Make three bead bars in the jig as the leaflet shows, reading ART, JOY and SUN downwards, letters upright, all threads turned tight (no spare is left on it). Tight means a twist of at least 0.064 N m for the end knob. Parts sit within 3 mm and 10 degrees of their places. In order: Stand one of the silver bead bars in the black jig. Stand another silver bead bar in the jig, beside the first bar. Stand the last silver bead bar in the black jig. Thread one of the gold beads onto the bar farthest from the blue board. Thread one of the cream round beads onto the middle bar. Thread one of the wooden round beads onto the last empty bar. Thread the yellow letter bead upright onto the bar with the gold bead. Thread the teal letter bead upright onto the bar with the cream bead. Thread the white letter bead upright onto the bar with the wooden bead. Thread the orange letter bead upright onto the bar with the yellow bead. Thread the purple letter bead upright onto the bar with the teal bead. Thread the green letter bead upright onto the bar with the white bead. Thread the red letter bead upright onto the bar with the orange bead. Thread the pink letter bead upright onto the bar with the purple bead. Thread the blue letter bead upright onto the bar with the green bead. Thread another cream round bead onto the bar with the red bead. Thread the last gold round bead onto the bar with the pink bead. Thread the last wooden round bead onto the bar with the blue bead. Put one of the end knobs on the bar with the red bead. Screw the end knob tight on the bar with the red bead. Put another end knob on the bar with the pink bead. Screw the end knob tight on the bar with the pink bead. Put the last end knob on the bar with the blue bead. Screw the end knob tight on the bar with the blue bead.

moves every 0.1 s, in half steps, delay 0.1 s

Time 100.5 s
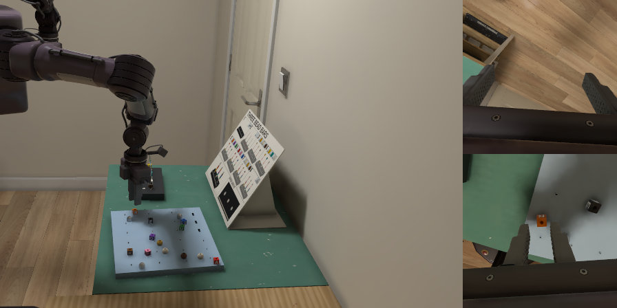C521 R444682591500600500560500420025e451570530 L343618711500600499439500579110e273528692

hold
R499502498
hold
hold
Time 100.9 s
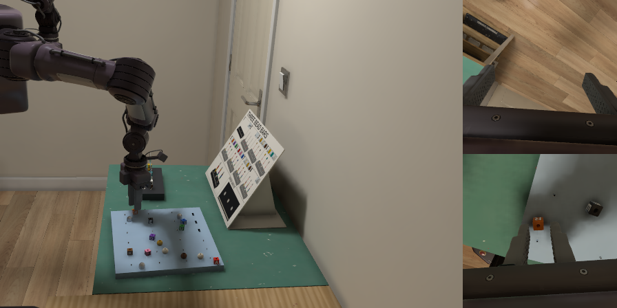C521 R444684590500600500560500420025e451572530 L343618711500600499439500579110e273528692

hold
hold
R498498501
hold
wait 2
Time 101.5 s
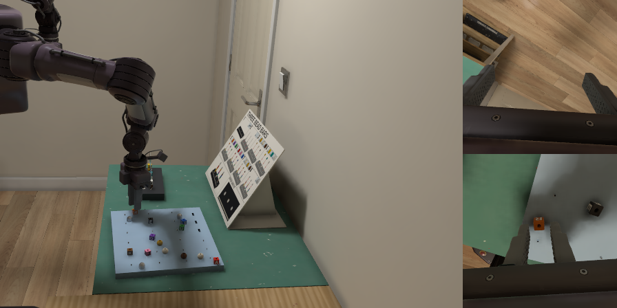C521 R444684591500600500560500420025e451572530 L343618711500600499439500579110e273528692

R500508500500508500500
R498516501500514500500
R498518501500510500500
R499518498
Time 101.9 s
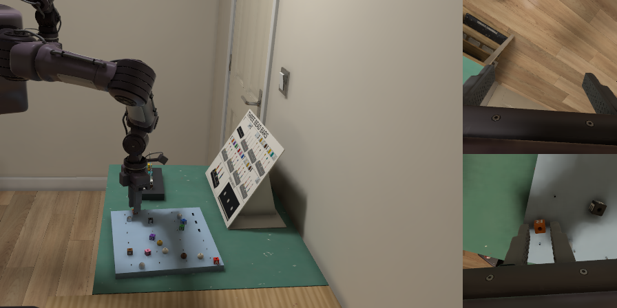C521 R444687591500600500555500417025e451573531 L343618711500600499439500579110e273528692

hold
R499502498
hold
hold
R499500498500500500475
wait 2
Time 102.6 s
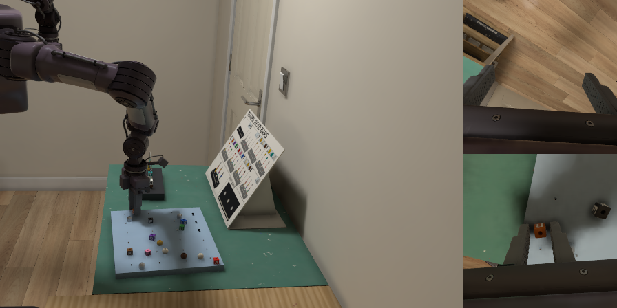C521 R444689591500600500554500416025e451574532 L343618711500600499439500579110e273528692

hold
hold
hold
R499494498
